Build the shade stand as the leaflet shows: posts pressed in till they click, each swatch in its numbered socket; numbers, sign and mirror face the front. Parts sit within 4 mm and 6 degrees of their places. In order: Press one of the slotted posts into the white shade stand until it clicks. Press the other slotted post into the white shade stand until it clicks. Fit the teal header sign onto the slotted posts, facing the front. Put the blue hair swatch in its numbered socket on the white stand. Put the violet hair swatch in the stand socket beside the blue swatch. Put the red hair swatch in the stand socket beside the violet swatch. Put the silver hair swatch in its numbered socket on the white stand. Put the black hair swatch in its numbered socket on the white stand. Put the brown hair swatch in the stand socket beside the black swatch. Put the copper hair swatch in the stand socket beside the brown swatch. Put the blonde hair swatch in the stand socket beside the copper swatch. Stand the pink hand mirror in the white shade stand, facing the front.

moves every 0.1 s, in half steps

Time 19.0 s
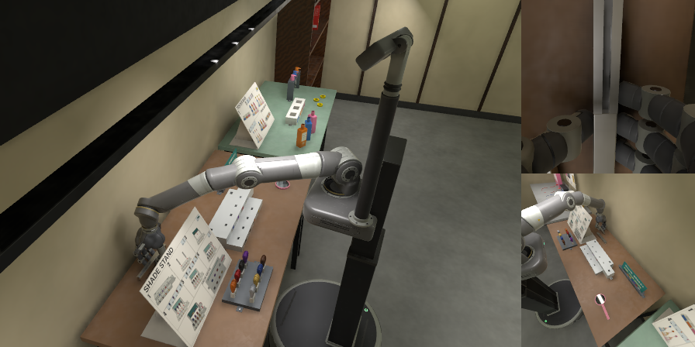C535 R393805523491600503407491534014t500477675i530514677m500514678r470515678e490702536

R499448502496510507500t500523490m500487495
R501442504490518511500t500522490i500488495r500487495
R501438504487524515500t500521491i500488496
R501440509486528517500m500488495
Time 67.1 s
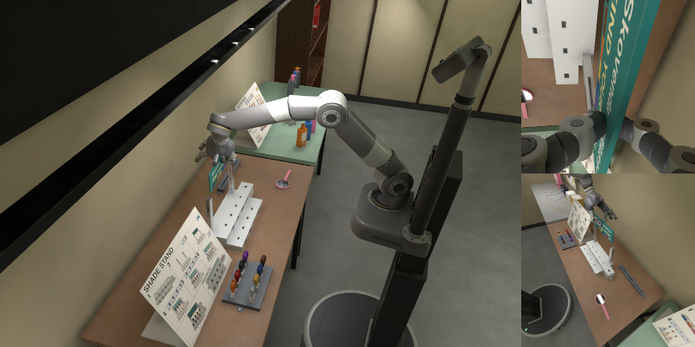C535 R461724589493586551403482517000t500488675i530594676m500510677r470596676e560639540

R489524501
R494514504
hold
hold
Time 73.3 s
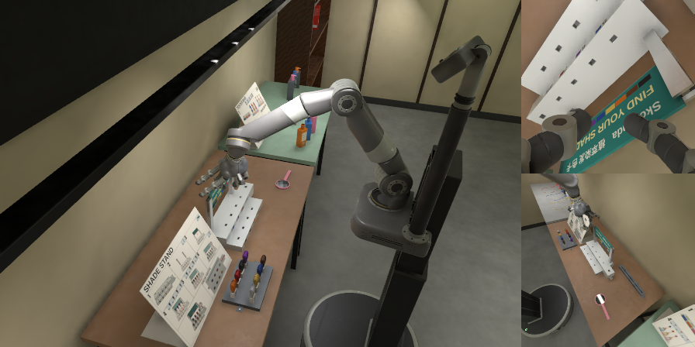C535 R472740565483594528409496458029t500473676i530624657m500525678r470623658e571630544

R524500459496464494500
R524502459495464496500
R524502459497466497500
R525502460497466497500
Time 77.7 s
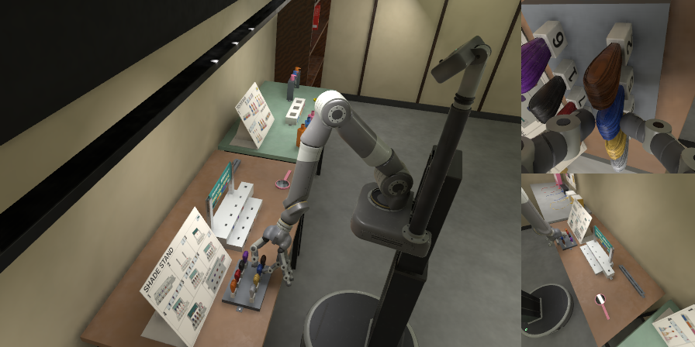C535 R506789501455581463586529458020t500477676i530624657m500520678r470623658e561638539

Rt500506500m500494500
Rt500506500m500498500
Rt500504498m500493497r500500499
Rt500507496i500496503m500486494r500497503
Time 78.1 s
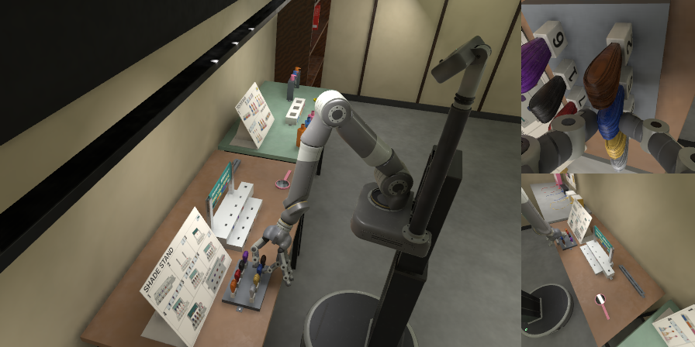C535 R506789501455581463586529458016t500480676i530624658m500519679r470621660e561638539

Rt500510495i500492507m500480491r500493505
R500498500i500493506r500492506
R500484500t500511496i500492506m500482493r500492506
R503468499i500491506r500492505
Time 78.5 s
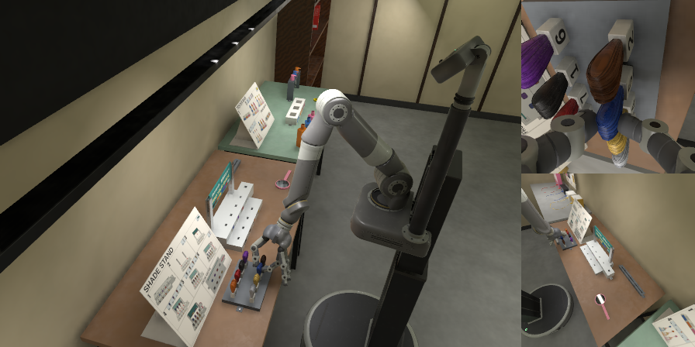C535 R506788501455581463586529458014t500480675i530616665m500518678r470613666e562637539

R509450497499500502500i500493505r500492505
R513434498499500504500i500492505r500492505
R503424516498498508500i500492505r500492505
R483420539496498511500r500493504
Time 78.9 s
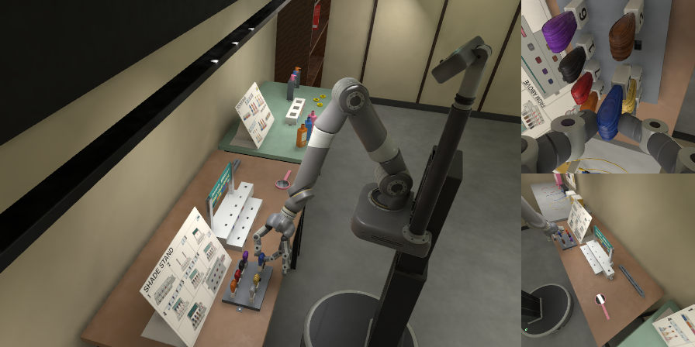C535 R507772503451578462585533458014t500480675i530604672m500518678r470602673e574627542

R470432560496500511500i500495503
R462446572494502511500
R456458578495504509500i500497501r500498501
R452468583496506505500
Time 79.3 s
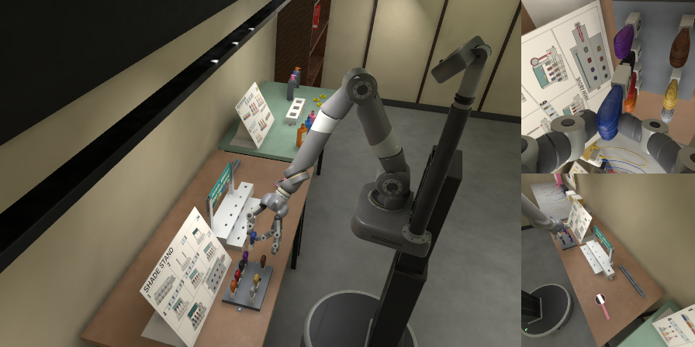C535 R498760519445574461581537455014t500480675i530600674m500518678r470599675e584623553

R454478586497504503500i500498501r500498501
R452486590i500496501
R450494589
R451502587
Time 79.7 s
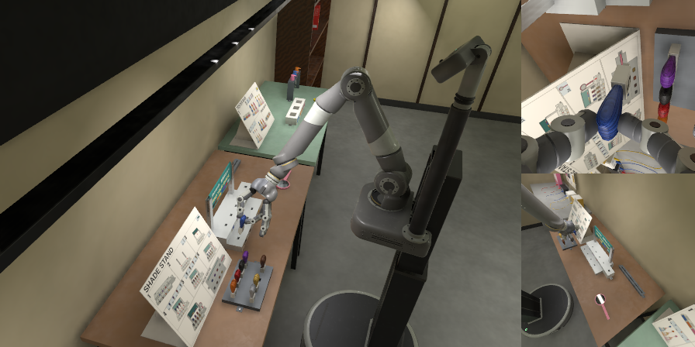C535 R488758539444573461580537454014t500480675i530595676m500518678r470598676e583625563

R451508587503500499500i500499501r500499500
R453516588506498496500
R454528584507494492500
R455540576507494490500r500498501
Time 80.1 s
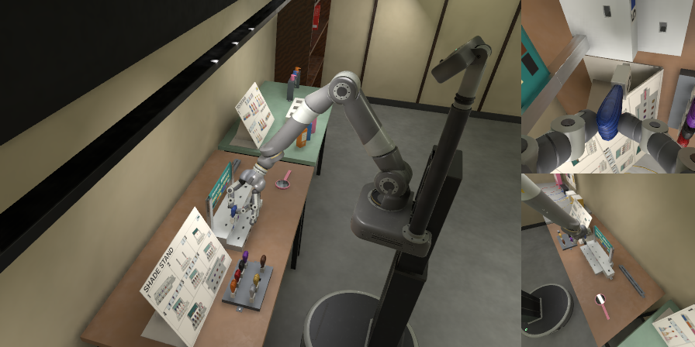C535 R477763558449577462584535458014t500480675i530595676m500518678r470596676e575632569

R460550561507494492500
R466550542507494492500
R471540526
R475526513
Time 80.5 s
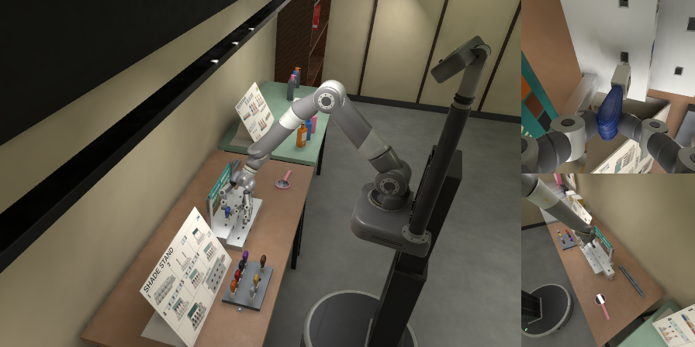C535 R470773567454581463587532462014t500480675i530595677m500518678r470595677e564642572

R488512505
R497502501
hold
hold
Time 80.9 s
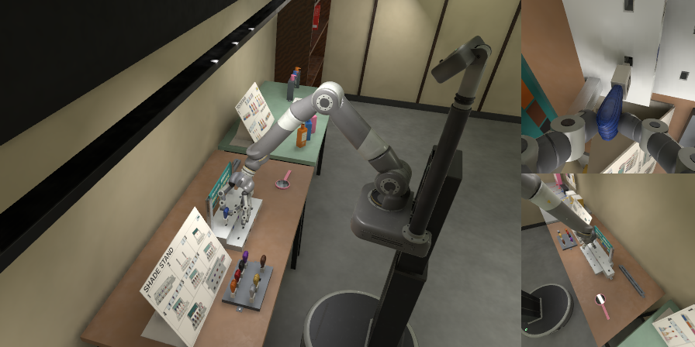C535 R469774567454581463587532462014t500480675i530595677m500518678r470595677e563644573

R501506503
R501512504498498499500
R501514503
R499514502
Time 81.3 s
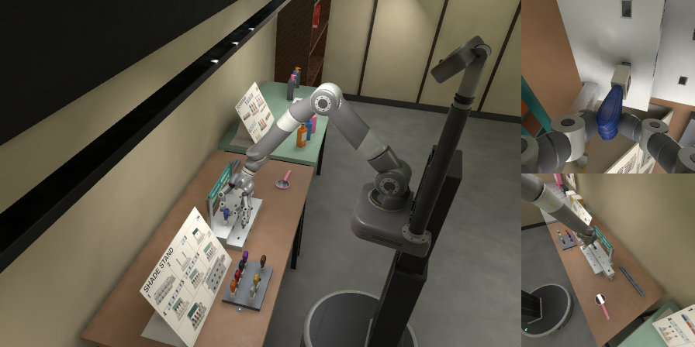C535 R469776568454580462587532462014t500480675i530595677m500518678r470595677e562645574

R501514498
R501514498
hold
R500502500
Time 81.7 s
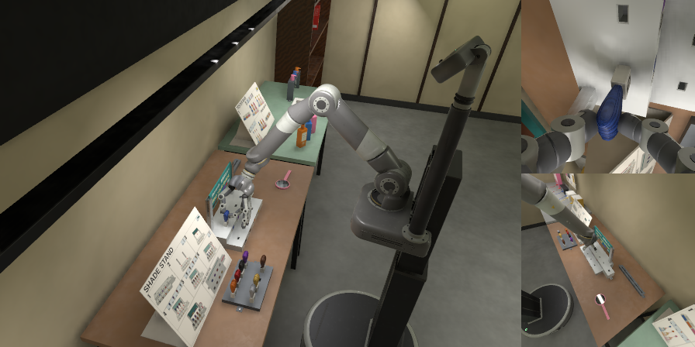C535 R469778568454580462587532462014t500480675i530595677m500518678r470595677e561647575

hold
hold
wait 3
R500502500
hold
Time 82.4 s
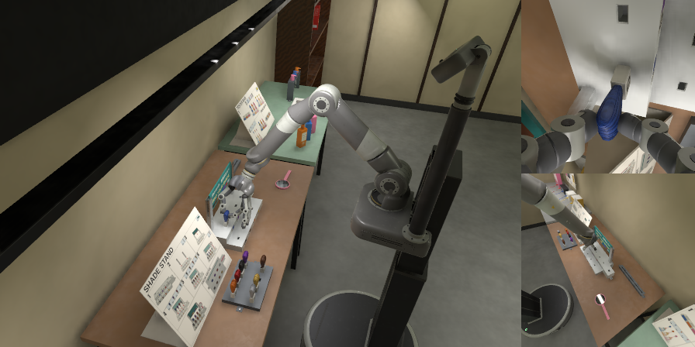C535 R469778568454580462587532462014t500480675i530595677m500518678r470595677e561647575

hold
Rt500505499m500490497
Rt500499500m500499500
Rt500498500m500501500
Rt500498500m500503500
Rt500497500m500504500
Rt500495500i500509496m500506500r500509496
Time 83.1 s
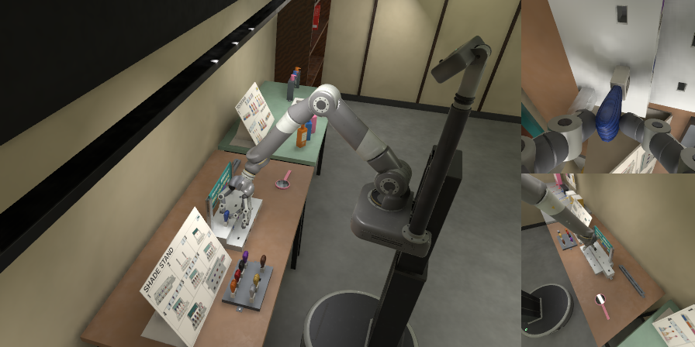C535 R469779568454580462587532462020t500477676i530595677m500521678r470595677e561647575

Rt500496500i500517491m500504500r500517491
Ri500517490r500517490
Ri500513491r500514491
Ri500511491r500512491
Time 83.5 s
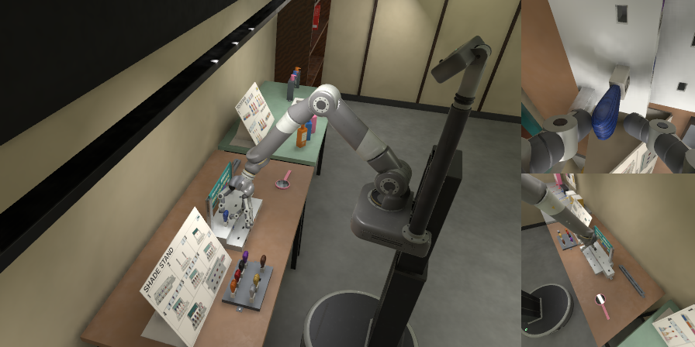C535 R469779568454580462587532462028t500473676i530613667m500525678r470613667e561647575

R503490499i500511491r500510492
R505474497r500508493
R515458492i500505496
R535448482
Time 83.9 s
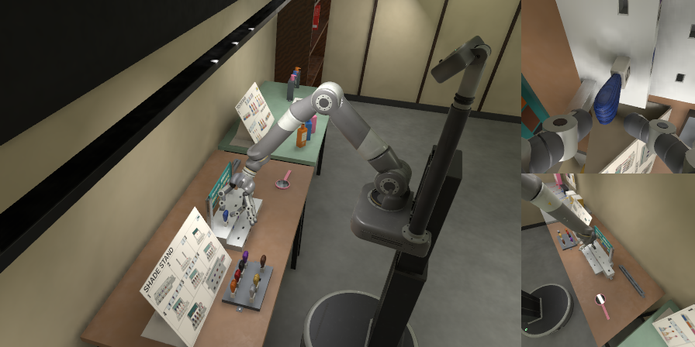C535 R471773567454580462587532462028t500473676i530624658m500525678r470624658e564643573

R546456460
R543478430499500497500
R538498407499500496500
R535506404499502496500
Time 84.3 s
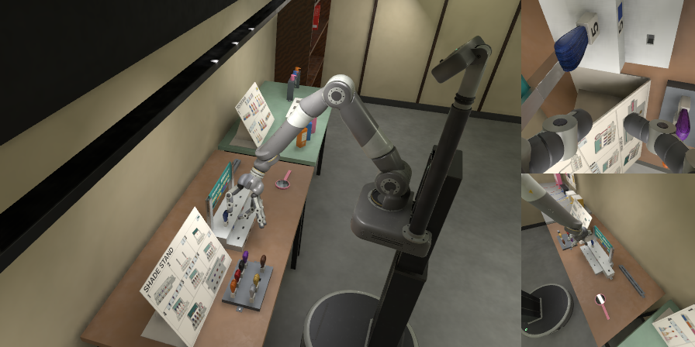C535 R480768553455581462587531462028t500473676i530625657m500525678r470625657e571634566

R537510403499502496500
R537512405499500496500e506490481
R535518404499500496500
R534524408499502496500
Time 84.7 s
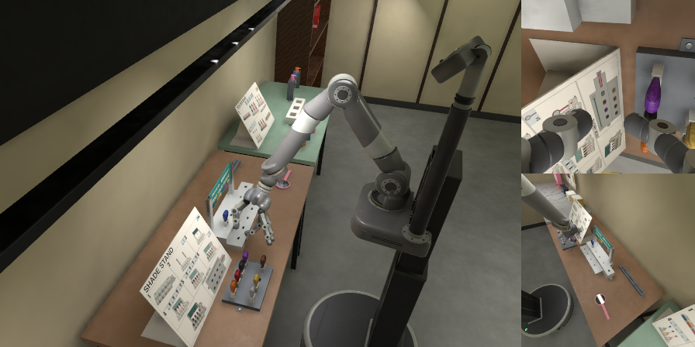C535 R488771531457582462588528461028t500473676i530625657m500525678r470625657e572632561

R530536419
R521550440499500497500
R508556467
R495554490
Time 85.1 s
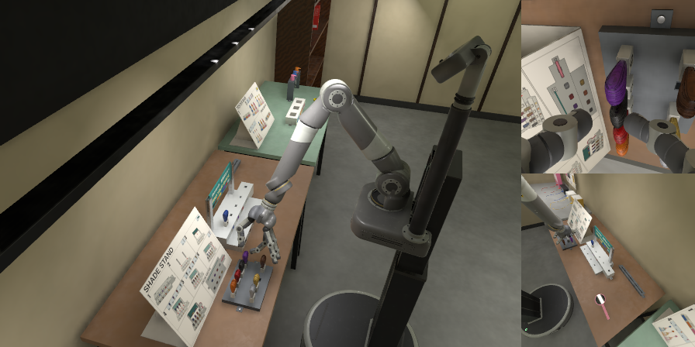C535 R492781518458583462588526460028t500473676i530625657m500525678r470625657e566636560

R491546501
R494536504
R499522504
R502510501
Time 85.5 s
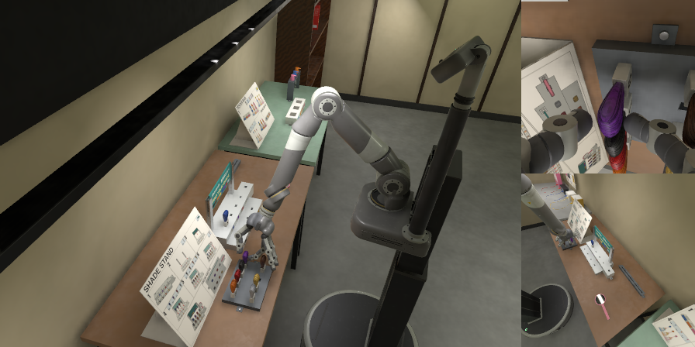C535 R491789518458583462588526460028t500473676i530625657m500525678r470625657e559642558

hold
hold
hold
Rt500505500m500494500
hold
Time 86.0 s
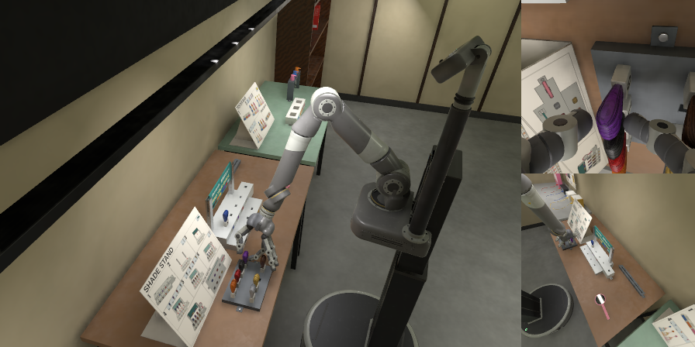C535 R491789518458583462588526460026t500474676i530625657m500524678r470625657e559642557

Rt500505500m500494500
Rt500505500m500494500
Rt500505500m500494500
Rt500502499i500499501m500495498r500499501
